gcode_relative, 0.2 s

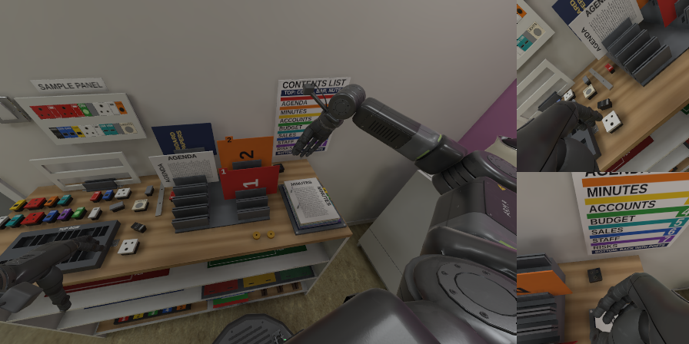R 478 -365 225, 4 58 -82, 70 -60 -39, 13, tips 15 33 124, 21 61 126, 4 61 125, -13 61 121, -28 63 110. L 359 268 143, 0 0 -100, -94 34 0, 96, tips 15 12 123, 21 -106 124, 4 -106 125, -13 -107 122, -28 -104 102. Base. Camera 75 -35 579, 67 -31 -67, -41 -91 1

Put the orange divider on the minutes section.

T1 G91 G1 X19.0 Y23.5 Z18.1 A-7.6 B-3.8 C5.9 S12.7
T2 G91 G1 X0.2 Y0.3 Z-0.2
